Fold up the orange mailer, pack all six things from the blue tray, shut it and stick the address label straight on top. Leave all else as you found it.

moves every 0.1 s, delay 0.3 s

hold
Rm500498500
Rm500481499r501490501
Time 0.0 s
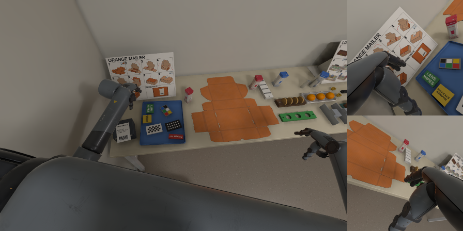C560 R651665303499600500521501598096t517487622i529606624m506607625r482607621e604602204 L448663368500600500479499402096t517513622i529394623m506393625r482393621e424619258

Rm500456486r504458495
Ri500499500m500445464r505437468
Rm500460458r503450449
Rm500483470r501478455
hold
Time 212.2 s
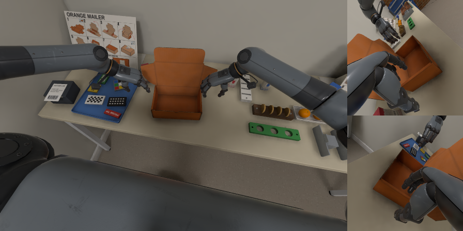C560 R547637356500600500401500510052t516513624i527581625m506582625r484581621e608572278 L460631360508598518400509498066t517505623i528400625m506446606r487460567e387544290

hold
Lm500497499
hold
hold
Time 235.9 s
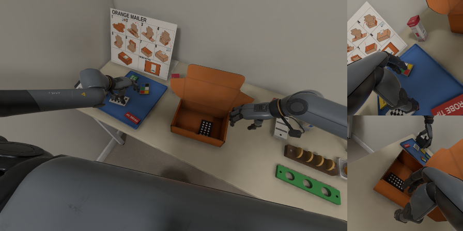C560 R572637316500600500407500536052t516513624i527581625m506581625r484581621e630554236 L441647364501600501451501413078t517500623i528406625m506406624r487460566e382554280

L485525506500494501500
L495514502
hold
hold
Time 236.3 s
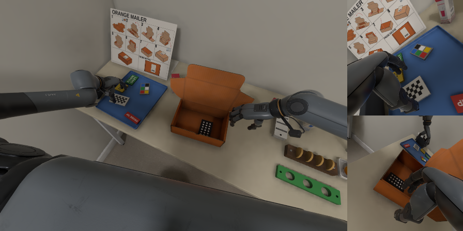C560 R572637316500600500407500536052t516513624i527581625m506582625r484581621e630554236 L428654369500600500468500405078t517500623i528406625m506406624r487460566e382559279

hold
hold
L500514501
L501526502
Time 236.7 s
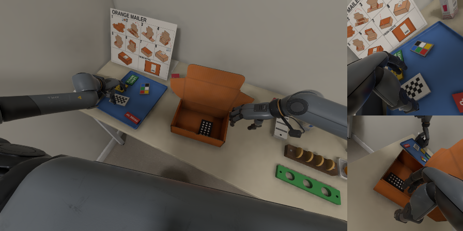C560 R572637316500600500407500536052t516513624i527581625m506581625r484581621e630554236 L428655369500600500468500405078t517500623i528406625m506406624r487460566e382560279

L502528501
L500521501
L500511500
L500503499
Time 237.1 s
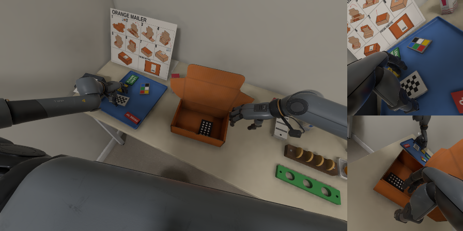C560 R572637316500600500407500536052t516513624i527581625m506582625r484581621e630554235 L428663369500600500468500405078t517500623i528406625m506406624r487460566e384567280

hold
Lm500499501
Lt500495501i500501500m500503501
L500503499t500493501i500504500m500505501
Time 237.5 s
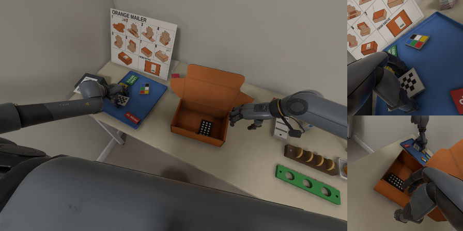C560 R572637316500600500407500536052t516513624i527581625m506582625r484581621e630554236 L428665370500600501468501405077t517500623i528406625m506407624r487460566e385569280

Lm500505500
Lt500495500i500504500m500505500
Li500504500m500505500
Lt500496500i500504500m500505500
Lt500495500i500504500m500505500
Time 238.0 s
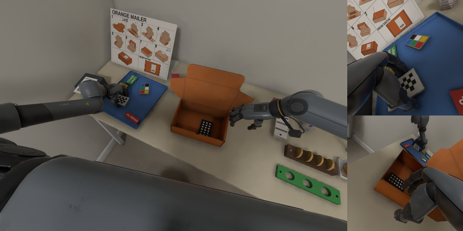C560 R572637316500600500407500536052t516513624i527581625m506582625r484581621e630554236 L428665370500600501468500405070t517497624i527411625m506410624r487460566e385569280

Lt500495500i500504500m500505500
Lt500494500i500504500m500505500
Lt500494500i500504500m500505500
Li500504500m500505500
Lt501494500i500505500m500505500
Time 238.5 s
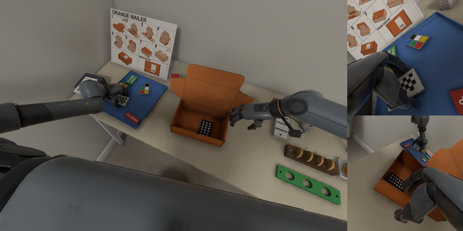C560 R572637316500600500407500536052t516513624i527581625m506582625r484581621e630554236 L428665370500600501468500405064t516495623i527415625m506415624r487460566e385569280

Lt501498500m500500501
Li500505500m500499500
Li500505500
Lt500497501i500501500m500501500
Lt501493501i500502500m500504500r500499499
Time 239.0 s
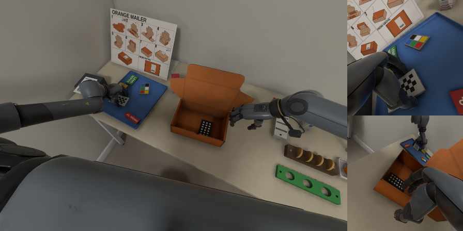C560 R572637316500600500407500536052t516513624i527581625m506582625r484581621e630554236 L428665370500600501468501405058t516493623i527419625m506419625r487460566e385569280

Lt501491500r500500497
Li500503500
Lr500500497
Lr500500497
hold
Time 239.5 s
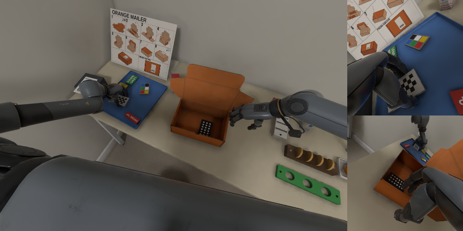C560 R572637316500600500407500536052t516513624i527581625m506582625r484581621e630554236 L428665370500600500468500405057t516492624i527419625m506419625r487460564e385569280

Lr500500497
hold
hold
Lr500499499
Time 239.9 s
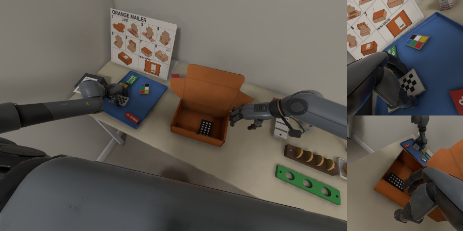C560 R572637316500600500407500536052t516513624i527581625m506582625r484581621e630554236 L428665370500600501468501405057t516492623i527419625m506419625r487460561e385569280

hold
hold
Lr500499499
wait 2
L499501499
L499499499
L499496500500499500500
L500492500
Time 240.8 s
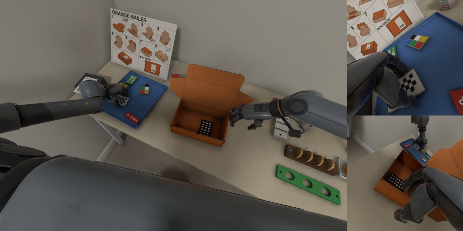C560 R572637316500600500407500536052t516513624i527581625m506582625r484581621e630554236 L428665369500600500468500405056t517492623i527419625m506419625r487458558e384569280

L500486500
L500482500
L500486500t500492500i500504499m500504499
Lt500494499i500504499m500505499
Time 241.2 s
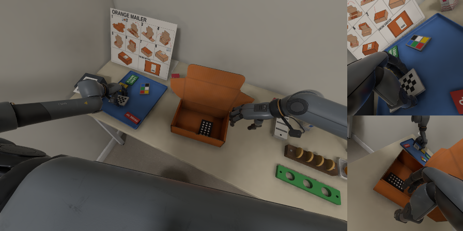C560 R572637316500600500407500536052t516513624i527581625m506582625r484581621e630554236 L428662369500600500469500405054t517491623i527419625m506420625r487458558e384566279

Lt500499500i500502500m500502500r500502509
Lt500497500i500504500m500504500
Lt500497501m500504501
Li500504500
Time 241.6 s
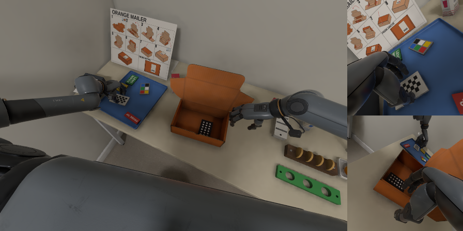C560 R572637316500600500407500536052t516513624i527581625m506582625r484581621e630554236 L428659369500600501469500405041t517482623i526424624m506426624r487459560e383564279

Lt500496500i500504500m500504500
Lt500495500i500504500m500505500
Lt500495500i500504500m500505500
Lt500496500i500504500m500505500
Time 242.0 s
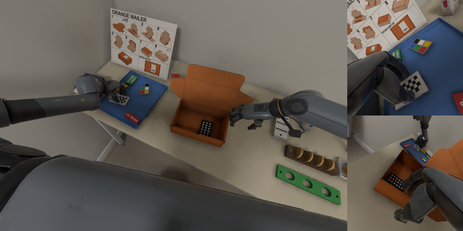C560 R572637316500600500407500536052t516513624i527581625m506582625r484581621e630554236 L428659369500600500468500405033t517479624i526429624m506430625r487460567e383564279

Lt499495500i500504500m500505500
Li500504500m500505500
Lt500496500i500504500m500505500
Lt500495500i500504500m500505500
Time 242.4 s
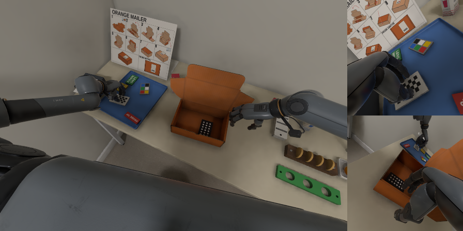C560 R572637316500600500407500536052t516513624i527581625m506582625r484581621e630554236 L428659369500600500468500405022t517473624i525434624m506436625r487460567e383564279

Lt500495500i500504500m500505500
Lt500495500i500504500m500505500
Lt500495500i500504500m500506500
Lt500495500i500504500
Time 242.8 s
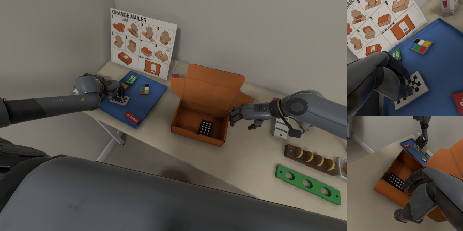C560 R572637316500600500407500536052t516513624i527581625m506582625r484581621e630554236 L428659369500600500468500405010t517467624i525439624m506443625r487460567e383564279

Lt500502500i500498500m500493500
L500498500t500510500i501491500m500486500
L500496500t500515500i501486500m500483500
L500496500t500518500i501484501m500482500
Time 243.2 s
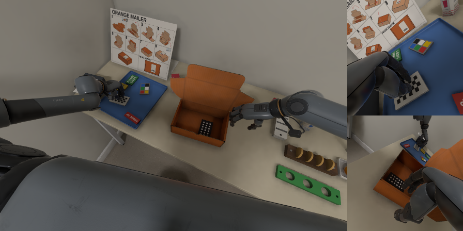C560 R572637316500600500407500536052t516513624i527581625m506582625r484581621e630554236 L428659369500600500468500405002t517463624i524442624m506446625r487460567e383564279

L500496500t500518500i502483501m500483500
L500496500t500518500i502483500m500482500
L500496500t500518500i502483500m500483500
L500496500i501488499
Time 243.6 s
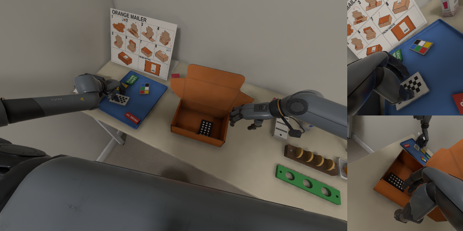C560 R572637316500600500407500536052t516513624i527581625m506582625r484581621e630554236 L428657369500600501468500405043t517483624i526423625m506423625r487460567e383562279

L500496500
L500497499
L500498499
L501499500
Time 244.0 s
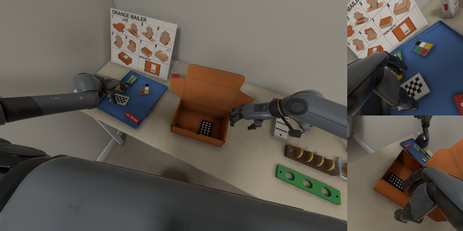C560 R572637316500600500407500536052t516513624i527581625m506582625r484581621e630554236 L428655369500600501468500405077t517500624i528406625m506407625r487460567e383561279

hold
hold
hold
L501513501
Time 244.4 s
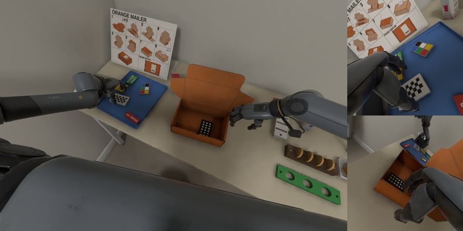C560 R572637316500600500407500536052t516513624i527581625m506582625r484581621e630554236 L429655369500600501468500405078t517501624i528406624m506407625r487460567e382561279

L501526502
L501528502
L500521502
L500511500
hold
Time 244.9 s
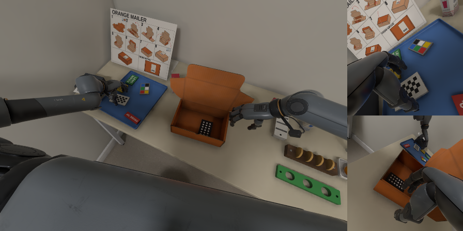C560 R572637316500600500407500536052t516513624i527581625m506582625r484581621e630554236 L429662370500600500468500405078t517501624i528406624m506407625r487460567e384568280

Lm500499500
Lm500499500
L500503500t500499499i500504500m500502500
Lt500497499i499506500m500505500
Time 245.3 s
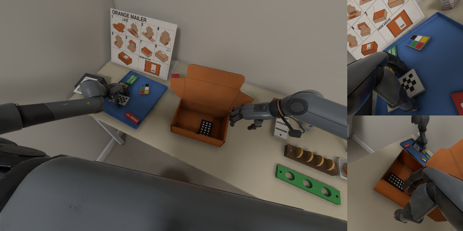C560 R572637316500600500407500536052t516513624i527581625m506582625r484581621e630554236 L429665370500600501468501405078t517501624i528406624m506406625r487460567e385570280

Lt500496500i499506500m500505500
Lt500493500i499506500m500505500
Lt500493500i499506500m500505500
Li499506500m500505500
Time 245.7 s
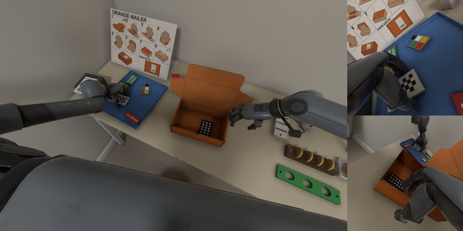C560 R572637316500600500407500536052t516513624i527581625m506582625r484581621e630554236 L429665370500600501468501405073t516500623i527411624m506409624r487460567e385570280

Lt501493500i499506500m500505500
Lt501493500i500505500m500505500
Lt500493500i500505500m500505500
Lt500497501i500500501m500505501
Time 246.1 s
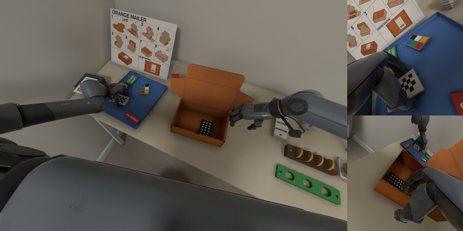C560 R572637316500600500407500536052t516513624i527581625m506582625r484581621e630554236 L429665370500600501468500405063t516496623i527419624m506413624r487460567e385570281

Lm500505501
Lm500505500
Lt500499500m500505500
Lt501498500i500501499m500501500
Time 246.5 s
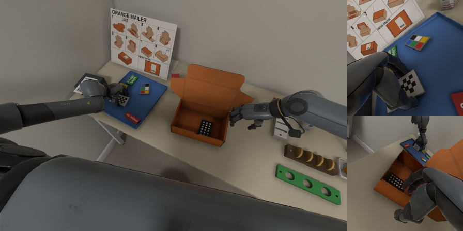C560 R572637316500600500407500536052t516513624i527581625m506582625r484581621e630554236 L429665370500600501468501405058t516494623i527420625m506419625r487460567e385570281

Lt501493500i500503499m500502499r500500498
Lt501493500r500500497
Lr500500497
Li500503500r500500497
hold
Lr500500497
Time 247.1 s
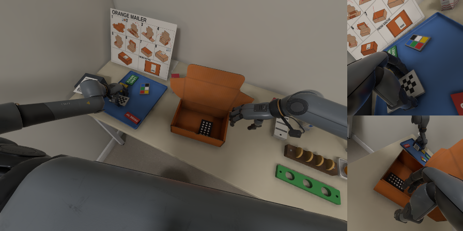C560 R572637316500600500407500536052t516513624i527581625m506582625r484581621e630554236 L429665370500600500468500405057t516494623i526421624m506420624r487460565e385570281

hold
hold
Lr500499499
hold
hold
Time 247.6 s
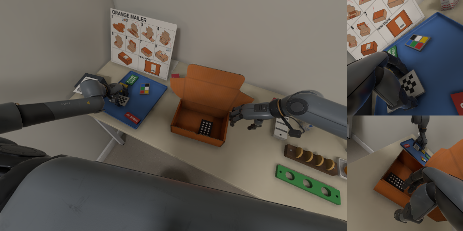C560 R572637316500600500407500536052t516513624i527581625m506582625r484581621e630554236 L429665370500600501468500405057t516494623i526421625m506420624r487459560e385570281

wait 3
L500502499
L499501499
L499500500
L500499500
L500497500
L500495500
L500494500
L500494500
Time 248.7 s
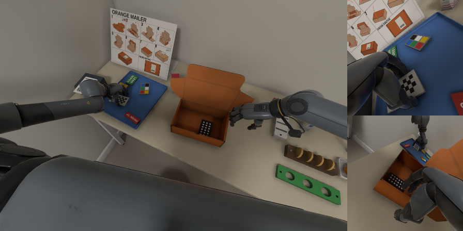C560 R572637316500600500407500536052t516513624i527581625m506582625r484581621e630554236 L429665370500600500468500405057t517494623i526421625m506420624r487459560e385569280

L500492500
L500490500
L500490500t499493500i500504500m500502500r500499500
L500490500t500495500i500504500m500503500
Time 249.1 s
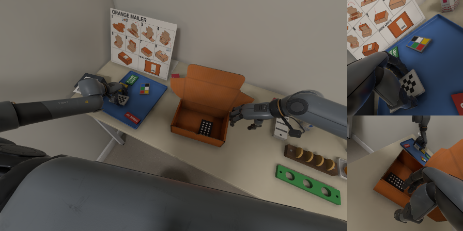C560 R572637316500600500407500536052t516513624i527581625m506582625r484581621e630554236 L429662370500600501469500405056t517493623i527421625m506421624r487459560e384567280

L500494500t500496500i500504500m500504500
Lt500496500i500504500m500503501r500502507
Lt500495500i500505500m500504501
Lt500495500i500505500m500504500r500501505
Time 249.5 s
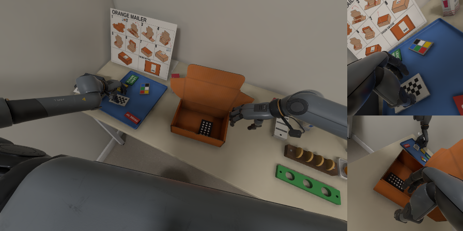C560 R572637316500600500407500536052t516513624i527581625m506582625r484581621e630554236 L429658370500600501468501405044t517486623i526426625m506425624r487458560e383564280

Lt500495500i500505500m500505500
Lt500496500i500505500m500505500
Lt500496500i500505500m500505500
Lt500496500i500505500m500505500
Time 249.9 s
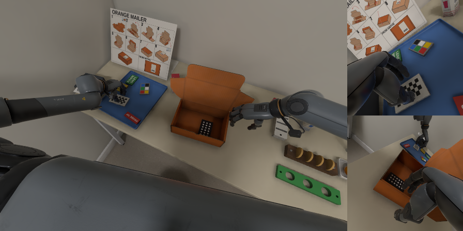C560 R572637316500600500407500536052t516513624i527581625m506581625r484581621e630554236 L429659370500600500468500405033t517480624i525432625m506430624r487460566e383564280

Lt500495500i500505500m500505500
Lt500495500i500505500m500505500
Lt500495500i500505500m500505500
Lt500495500i500505500m500505500
